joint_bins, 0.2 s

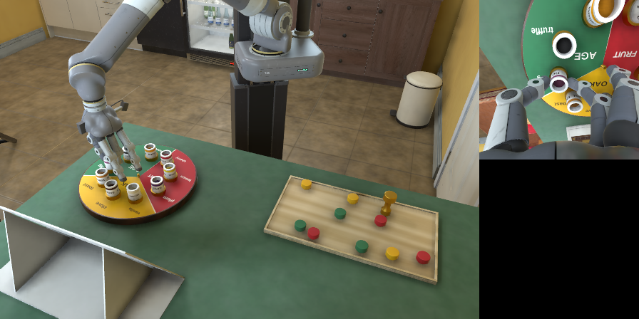R joints 52 50 -14 82 0 57 -128, 363 -564 69, 0 0 -100, 75 66 0, 30, tips 0 -28 176, 30 95 176, 0 25 179, -30 101 175. Torso joints 820. Base. Camera 1351 -338 769, -78 14 -60, 18 98 -1

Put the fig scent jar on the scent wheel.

128 126 128 128 127 129 128 57 128 126 128 128 128 128 128 131 128 128 128 128 128 128 128 128
